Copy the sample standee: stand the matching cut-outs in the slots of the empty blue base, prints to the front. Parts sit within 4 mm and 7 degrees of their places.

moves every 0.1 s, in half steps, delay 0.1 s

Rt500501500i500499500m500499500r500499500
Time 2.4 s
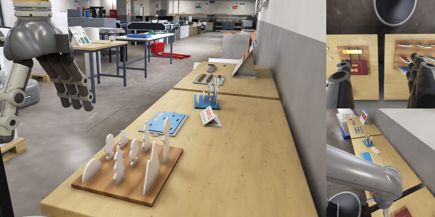C519 R441542373500600500537500593152t500408676i530590678m500590678r470590678e374435435

R501504506t500509500i500491500m500491500r500491500
R503510516t500512500i500488500m500488500r500488500
R507514523500504500500t500511499i500489499m500489499r500489499
R506516526500512500500t500508499i500490499m500490499r500490499
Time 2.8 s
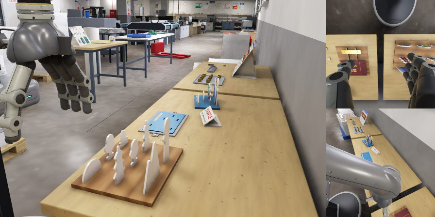C519 R441543375500600500537500593138t500418677i530579679m500579679r470579679e374434435

R506516526500522500500t500507500i500489500m500489500r500489500
R506516526501530497500t500506500i500488500m500488500r500488500
R506516526501534497500t500507500i500488500m500488500r500488500
R506516526502536499500t500507499i500488500m500488500r500488500
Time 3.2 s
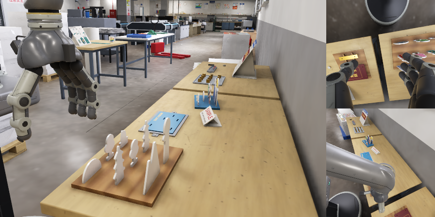C519 R443547381501600500554500584116t500426676i530565678m500565678r470565678e374434437

R506516526502536499500t500508499i500488500m500488500r500488500
R506516526501534497500t500509500i500488500m500488500r500488500
R504516527501534497500t500510500i500488500m500488500r500488500
R504516527499534498500t500511500i500488500m500488500r500488500
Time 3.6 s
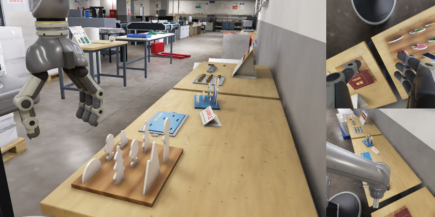C519 R444551387502600501575498567093t500435676i530551678m500551678r470551678e374434439

R505516524500536500500t500511500i500488500m500488500r500488500
R506516526502536499500t500511500i500488500m500488500r500488500
R506516526501534497500t500510500i500488500m500488500r500488500
R506516526501534497500t500512500i500488500m500488500r500488500
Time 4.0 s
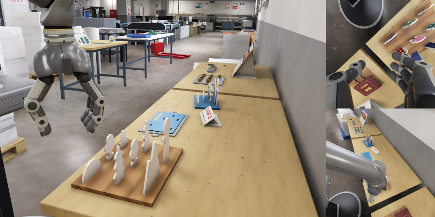C519 R445555393503600500590498544066t500447676i530536678m500536678r470536678e374434440

R506516526501534497500t500512500i500488500m500488500r500488500
R506516526501534497500t500512500i500490500m500490500r500490500
R505516524501536497500t500512500i500495500m500495500r500495500
R504516527502536499500t500512500i500497500m500497500r500497500
